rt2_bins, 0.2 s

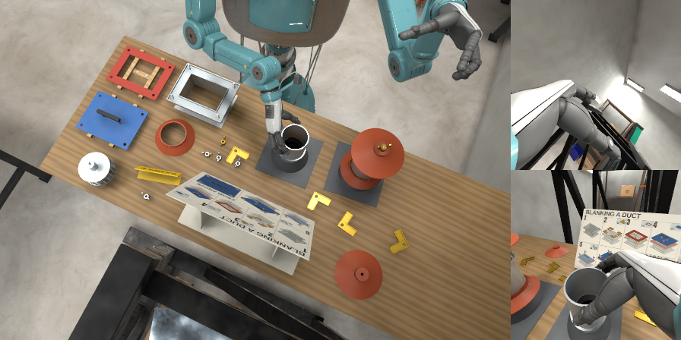R 466 91 171, 15 62 -77, 97 -24 -1, 91, tips 15 -6 124, 21 100 125, 4 99 125. L 473 290 687, 73 -67 13, -63 -73 -25, 96, tips 15 12 123, 21 -106 124, 4 -106 125. Base. Camera 899 43 1251, -27 -4 -96, -16 99 1

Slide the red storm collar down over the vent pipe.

0 126 106 143 125 130 125 1 128 126 128 128 130 128 128 130 128 128 128 128 128 128 128 0 128 128 128 128 128 128 128 128 128 128 128 128
